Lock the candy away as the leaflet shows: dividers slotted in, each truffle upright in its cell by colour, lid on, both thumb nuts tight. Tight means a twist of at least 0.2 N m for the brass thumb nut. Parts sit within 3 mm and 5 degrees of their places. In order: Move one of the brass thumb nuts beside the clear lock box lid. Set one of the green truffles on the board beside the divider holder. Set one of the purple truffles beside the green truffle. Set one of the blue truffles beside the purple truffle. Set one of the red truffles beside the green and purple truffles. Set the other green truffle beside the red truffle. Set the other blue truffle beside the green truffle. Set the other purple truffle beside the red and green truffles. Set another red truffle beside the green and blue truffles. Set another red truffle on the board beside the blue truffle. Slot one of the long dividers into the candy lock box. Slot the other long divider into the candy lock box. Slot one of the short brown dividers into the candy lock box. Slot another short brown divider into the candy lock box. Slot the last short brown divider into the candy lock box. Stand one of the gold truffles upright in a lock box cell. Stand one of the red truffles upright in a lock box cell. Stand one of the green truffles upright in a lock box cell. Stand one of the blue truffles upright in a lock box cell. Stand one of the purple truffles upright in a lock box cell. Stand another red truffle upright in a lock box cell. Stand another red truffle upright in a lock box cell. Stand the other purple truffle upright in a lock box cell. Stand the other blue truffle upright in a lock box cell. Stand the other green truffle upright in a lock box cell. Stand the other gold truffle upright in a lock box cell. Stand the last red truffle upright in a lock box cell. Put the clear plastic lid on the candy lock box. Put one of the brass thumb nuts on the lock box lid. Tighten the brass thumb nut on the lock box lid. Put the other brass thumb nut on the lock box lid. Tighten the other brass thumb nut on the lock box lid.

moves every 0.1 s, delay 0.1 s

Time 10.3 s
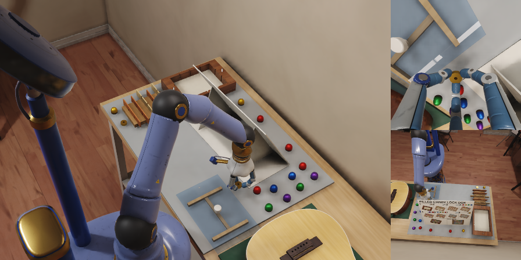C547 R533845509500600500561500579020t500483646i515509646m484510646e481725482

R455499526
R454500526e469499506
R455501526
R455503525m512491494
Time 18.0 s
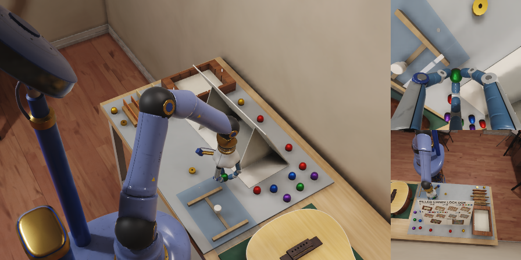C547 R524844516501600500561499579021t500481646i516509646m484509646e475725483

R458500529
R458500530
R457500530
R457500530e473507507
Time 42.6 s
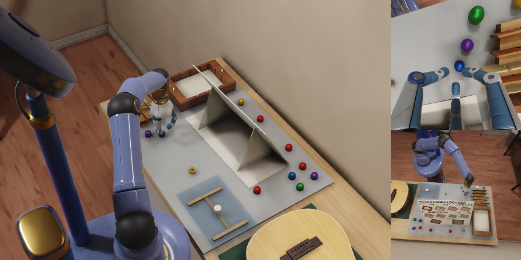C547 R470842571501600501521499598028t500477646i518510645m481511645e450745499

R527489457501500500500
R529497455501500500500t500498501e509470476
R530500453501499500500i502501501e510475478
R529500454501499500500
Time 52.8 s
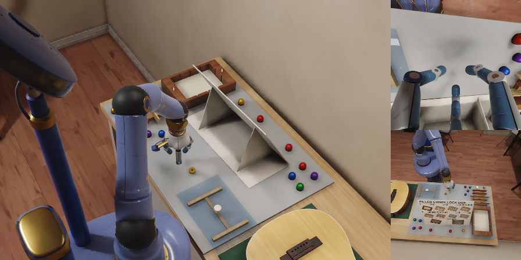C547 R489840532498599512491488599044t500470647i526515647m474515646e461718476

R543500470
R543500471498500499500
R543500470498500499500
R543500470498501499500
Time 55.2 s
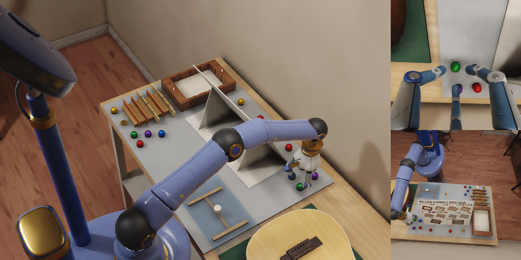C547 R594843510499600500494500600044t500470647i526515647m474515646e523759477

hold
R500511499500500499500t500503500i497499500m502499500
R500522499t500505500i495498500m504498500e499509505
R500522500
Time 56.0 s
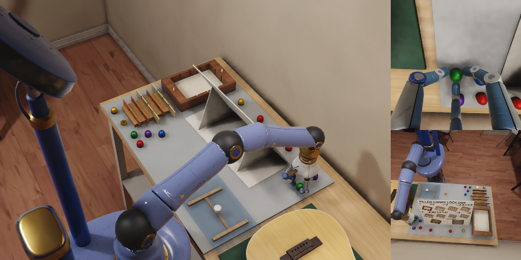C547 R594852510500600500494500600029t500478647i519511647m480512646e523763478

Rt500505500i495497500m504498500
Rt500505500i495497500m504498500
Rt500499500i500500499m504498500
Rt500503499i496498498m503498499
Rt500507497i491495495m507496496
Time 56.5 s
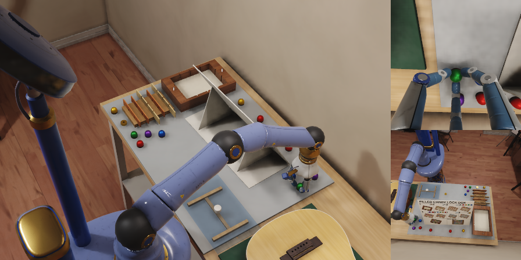C547 R594852510500600500494500600023t500481647i517510647m483510647e523763478

Rt500509496i489494495m508495495
hold
R499497500t500507497i491494496
R498485499
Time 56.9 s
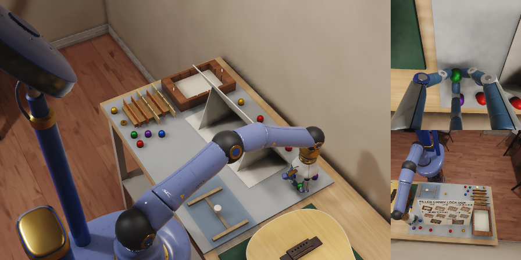C547 R593852510500600500494500600021t500482646i516510646m483510646e523762478

R494474496
R478479487
R461489480
R451496480e465453500
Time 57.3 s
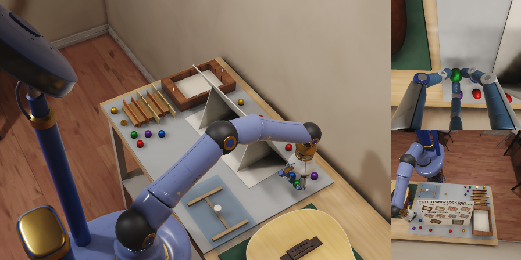C547 R584844505501600501494499600021t500482646i516509647m484510646e515746478

R447499482t500508497i490493495m509495496e465460499
R447500485t500509496i489492494m510494495e467466497
R446500488i488492494m511494495e469470495
R446500495e469475497
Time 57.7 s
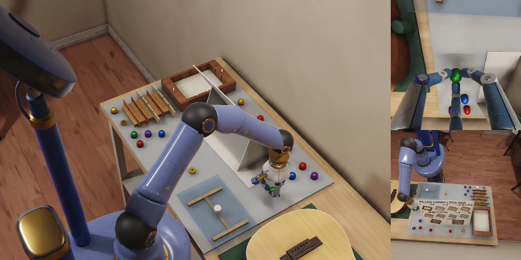C547 R564844499502600501494499600021t500482647i516509647m484510646e503733477

R446501503e469480499
R447501512e470485502
R449500519e470489504
R452500525500500501500e472494507
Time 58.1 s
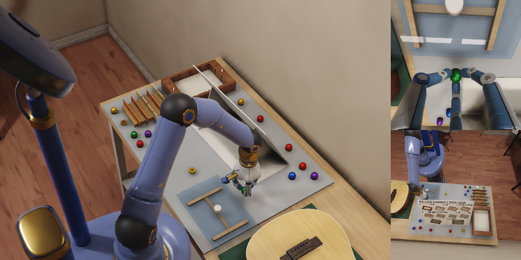C547 R541844501501600500494500600020t500482646i515509647m484510646e490723475

R454500530t500508496i490493495m509495496
R456500532t500507497i492494496m507496497
R457500534
R458500534t500508497i491493495m508495496
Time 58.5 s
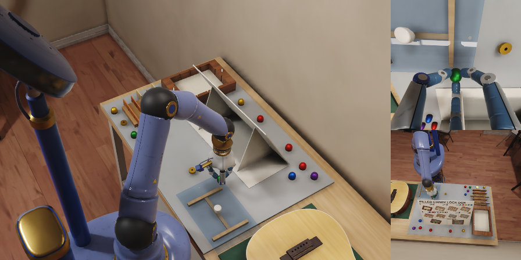C547 R518844516501600500494500600021t500482646i516509647m484510646e474722480

R458500534
R458500534t500508496i490493495m509494496e474507512
R459500535t500510496i489492494m510494495e474509512
R458500534t500507497i492494496m507496497e476510511
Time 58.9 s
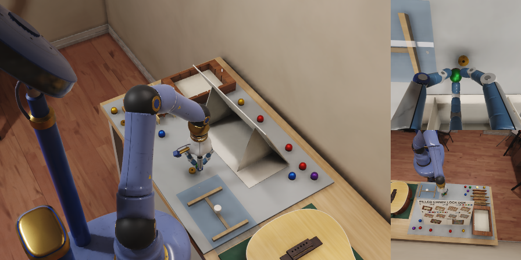C547 R502844529501600500494500600021t500482646i516509647m484509646e466723483

R458500534
R458500534
R458500534i491494495m507495496
R458500535
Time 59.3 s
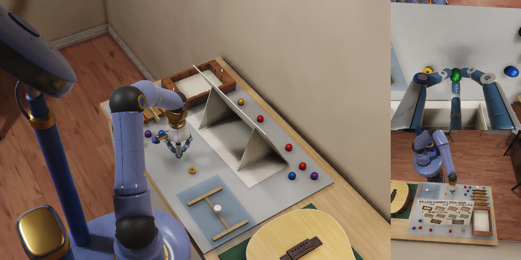C547 R483844545501600500494500600021t500482647i516509647m484510646e455728488

R459503534t500508496m508495496
R462510530
R468516526t500509496i490493495m509495496e483525514
R481518516t500510496i489492494m510494495e489521512
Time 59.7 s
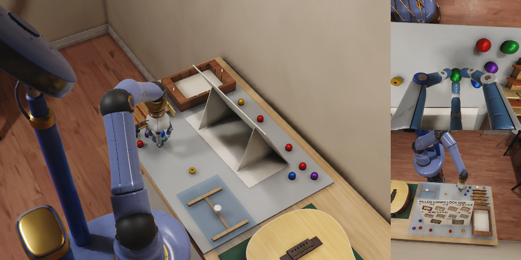C547 R464848560501600500494500600021t500482646i516509646m484509646e445739495

R492517507
R499509502t500508496i490493495m509495496
Rt500507497i492494496m507496497
Rt500508496i491493495m508495496
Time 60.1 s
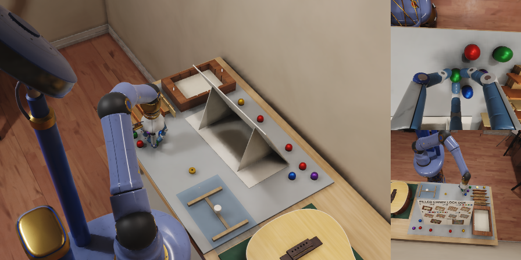C547 R461852562501600500494500600020t500482646i515509646m484510646e444743497

R501502499t500509496i490493495m509494496
Rt500510496i489492494m511493495
hold
R500500500
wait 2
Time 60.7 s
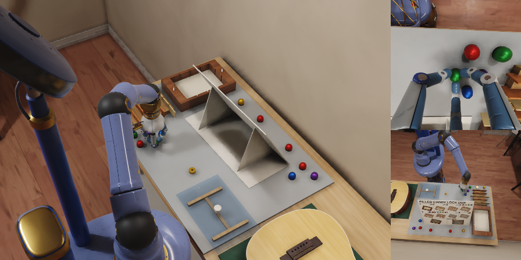C547 R461852562501600501494499600020t500482646i515508646m484509646e444743497

hold
R500500500
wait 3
Rm510494495
Rt500505498i495496498m505497498
Rt500499500i500500501m500500501
Ri501500500m499500500
Rt500498500i501501500m499501500
Rt500498500i502501499m498501499
Rt500497500i503502500m497502500
Rt500494500i506504500m494503500
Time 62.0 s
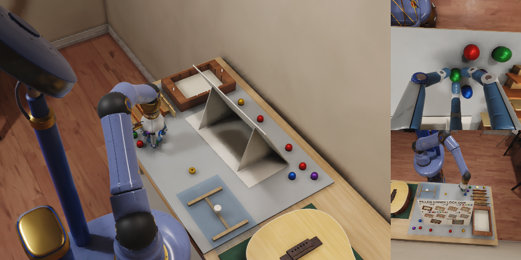C547 R461852562501600501494499600025t500480647i517510647m482510646e444743497

Rt500495500i505503500m496503500
Rt500497500i503502500m498501500
hold
hold
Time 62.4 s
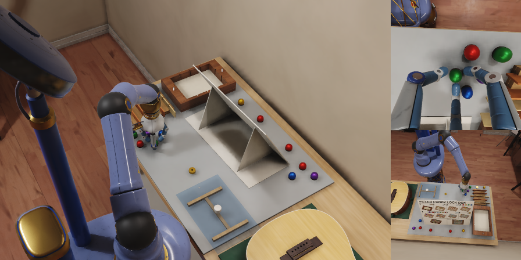C547 R461852562501600501494499600036t500474647i522513647m478513646e444743497

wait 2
R502488500501500498500t500497500i503502500m497502500
R504474499502500497500t500491500i508505500m492505500
R506462499502500496500t500490500i508505500m491505500
R508454501502500496500t500493500
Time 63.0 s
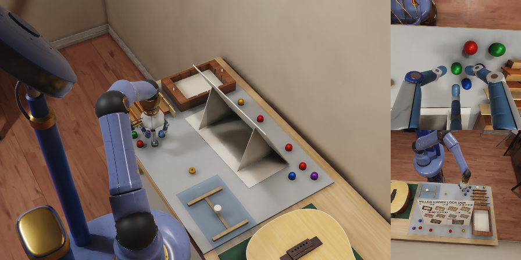C547 R462845562504600503494497600045t500469647i526515647m474515646e443739494

R508451502503500496500
R508451501503500495500
R509451501503500494500e494484483
R509451502503500494500
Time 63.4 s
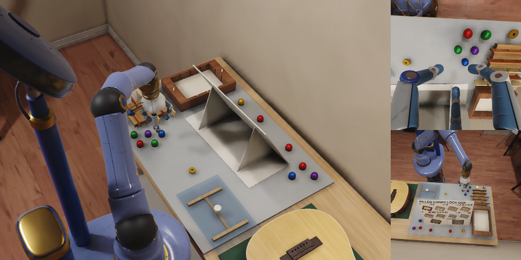C547 R467820563512599509493492599056t500464647i531518647m469518646e442727484

R511451502503500494500
R515453501503500494500
R520457499504500493500
R527460497504500493500
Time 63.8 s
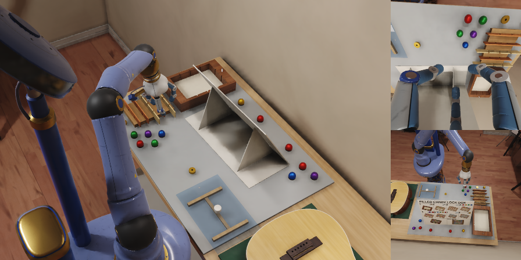C547 R474799564521597514492487599056t500464647i531518647m469518646e443721477

R535467495504500493500
R541475494504500492500
R544483493504500493500e506492491
R546490491504500493500
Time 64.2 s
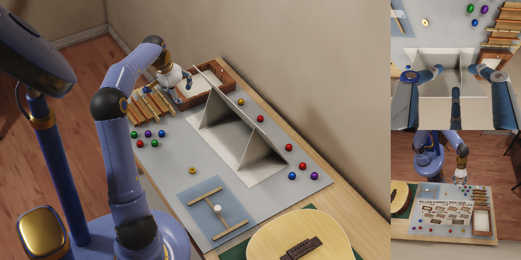C547 R491787562530593521490482598056t500464647i531518647m469518646e446716472

R548495491504500493500
R549498491504500494500
R546500491504500495500
R540500491503500495500
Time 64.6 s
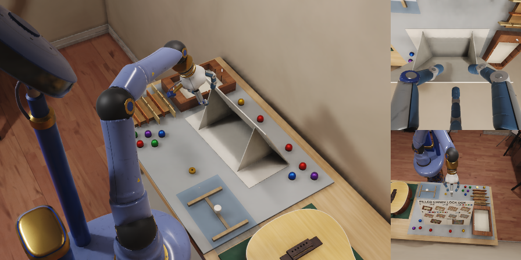C547 R510786558537589525488477597056t500464647i531518647m469518646e451715471

R529500494502500496500
R519500496502500497500
R509499498
hold
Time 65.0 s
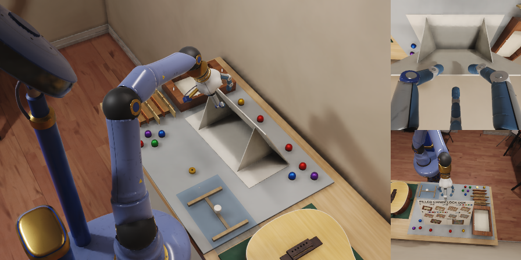C547 R522786556542586528487475596056t500464647i531518647m469518646e455714470

hold
hold
R500500500
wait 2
R504507502t500505500i495497500m505498500
R507513505m509495500
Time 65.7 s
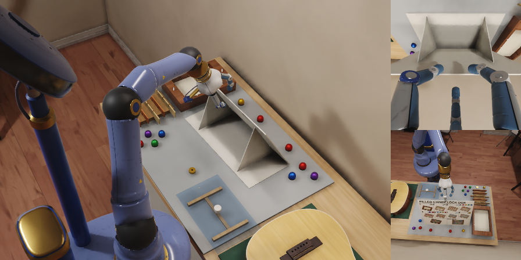C547 R522786556542586528487475596056t500464647i531518647m469518646e455714470

R508516507t500505500m505497500
R509516506500500501500t500505500i495497500m504497500
R508513505t500502499i498499499
R506510504t500505498i494496498m506496498
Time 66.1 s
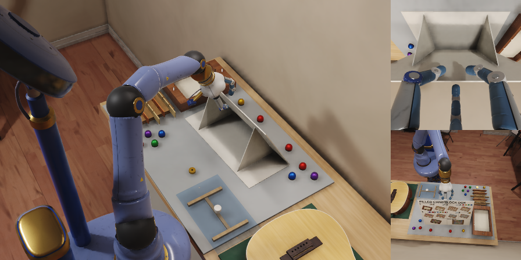C547 R526794559541587528487475596042t500471647i525514647m475514646e457717476

Rt500501500i499499500m501500500
R500501500500500500500t500504500i495497499m505498499
Rt500499501i500500501m499501501
Rt500501500i498499500m502499500
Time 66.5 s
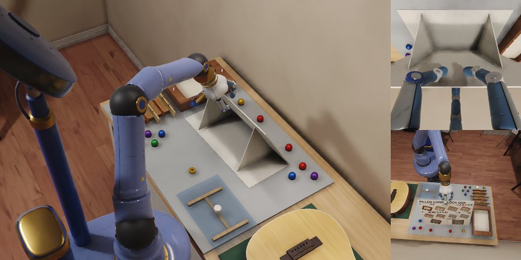C547 R527795560541587528487475596034t500474646i521512646m479512646e458718477

Rt500501501i500500501m500500501
Rt500504500i497498500m503498500
Rt500504500i497498500m503498500
Rt500505500i496498500m504498500
Rt500505500i496498500m504498500
Rt500505500i496498500m504498500
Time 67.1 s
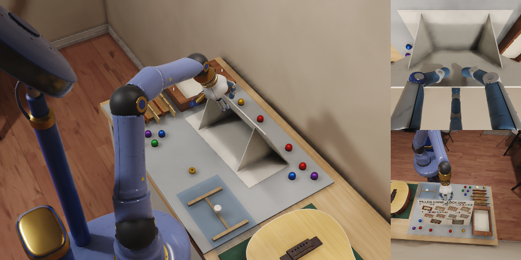C547 R527795560541587528487475596027t500478646i518510646m482511646e458718477

Rt500505500i496498500m504498500
Rt500505500i496498500m504498500
Rt500505500i496498500m504498500
Rt500505500i496498500m499500500
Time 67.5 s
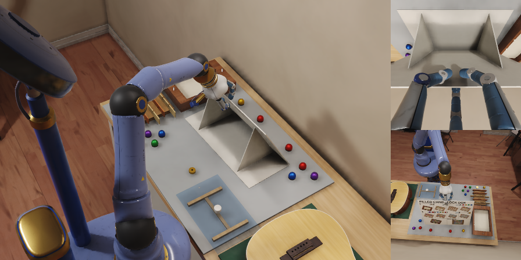C547 R527795560541587528487475596016t500485647i514508646m486509647e458718477

Rt500505500i496498500m499500500
Rt500505500i496498500
Rt500505500i496497500
Rt500505500i496497500
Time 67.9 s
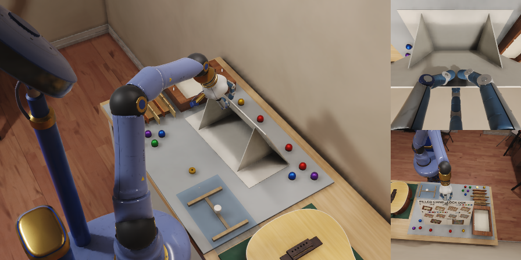C547 R527795560541587528487475596009t500491647i509506647m485509647e458718477

Rt500504500i496497500
Rt500501499i499499499m502499499
Rt500503498i496497497m505497498
hold
Rt500504498i495497497m506497498
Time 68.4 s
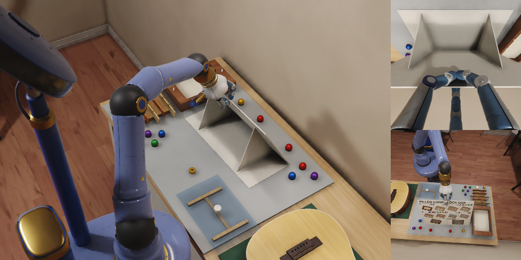C547 R527795560541587528487475596004t500494646i507504646m486508646e458718477

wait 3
Rt500510495i487491492m512493493
Rt500518490i478486484m521488486
Rt500520486i475484479m524486482
Rt500520487m523486483
Rt500519487i476484480
Rt500514492i482488487m516490490
Rt500515491i480487485m518489488
Rt500517489i478485482m520488486
Rt500519487i476484479m522487483
Ri476484480
Rm522487484
R499500499t500514492i482488487m516490490
R494500496t500515491i480487485m517489489
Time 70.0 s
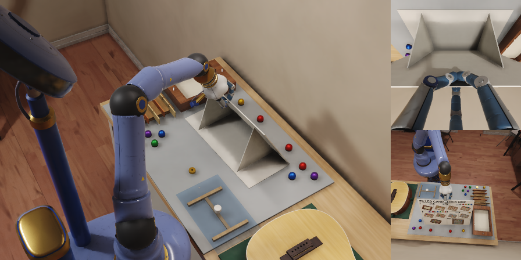C547 R527795560541587528487475596000t500496645i505505646m490506645e458718477

R488501493t500517489i478485482m520488486
R486501492t500519488i476484480m523487484
R486502492t500519487m523487483e489497493
R487503493
